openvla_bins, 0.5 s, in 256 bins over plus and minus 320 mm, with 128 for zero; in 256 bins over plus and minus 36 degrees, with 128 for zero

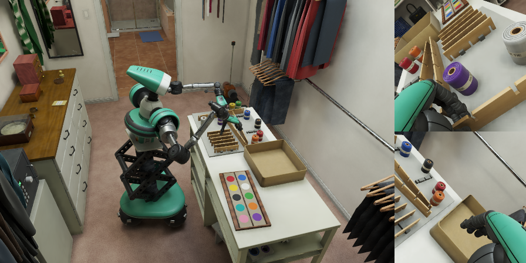R 196 -7 1691, 0 80 60, 88 -29 39, 96, tips 15 -12 123, 21 106 124, 4 106 125, -13 107 122, -28 104 102. L 180 -150 2269, 1 83 56, -30 -53 79, 6, tips 15 -36 125, 24 -57 126, 6 -58 125, -10 -40 67, -21 -39 60. Base. Camera 1293, 0 -80 -60

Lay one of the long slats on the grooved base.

128 128 128 128 128 128 255 128 128 128 128 128 128 128 128 128 128 128 128 128 128 128 128 128 128 128 128 128 0 128 125 127 128 130 128 128 129 128 128 128 127 128 128 128 128 128 128
